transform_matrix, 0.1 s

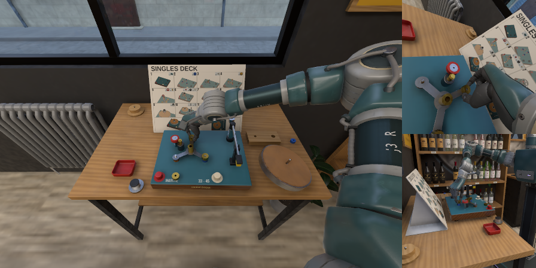R 568 -105 883, 0 -1 -100, 91 42 0, 10, tips 16 30 124, 15 65 125, 7 45 62, -10 43 56, -22 42 51. Base. Camera 132 -26 1344, 68 -18 -71, -26 -97 0
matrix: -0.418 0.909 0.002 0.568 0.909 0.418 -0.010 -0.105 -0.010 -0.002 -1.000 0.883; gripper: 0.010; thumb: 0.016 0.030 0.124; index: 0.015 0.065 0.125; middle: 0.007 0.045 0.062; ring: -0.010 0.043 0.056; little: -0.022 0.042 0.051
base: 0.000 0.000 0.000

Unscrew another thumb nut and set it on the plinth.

matrix: -0.416 0.909 -0.004 0.568 0.909 0.416 -0.005 -0.105 -0.003 -0.006 -1.000 0.882; gripper: 0.000; thumb: 0.016 0.041 0.120; index: 0.017 0.053 0.121; ring: -0.010 0.044 0.055; little: -0.021 0.041 0.052
